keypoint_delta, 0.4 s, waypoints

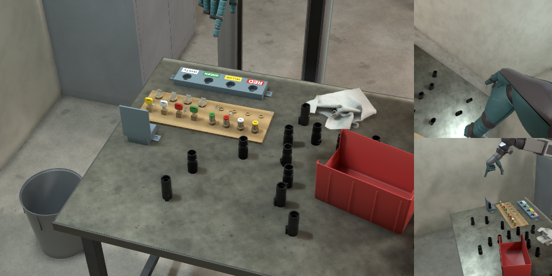R 19 768 1278, 0 100 0, -37 0 -93, 65, tips 15 -10 122, 16 103 119, 6 36 87, -9 32 78, -18 32 71. Base. Camera 1192, -2 66 75, 100 3 0

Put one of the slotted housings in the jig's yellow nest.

R500500499501501504498501496t500500500i500500500m500500500r500500500l501500500 B558551525
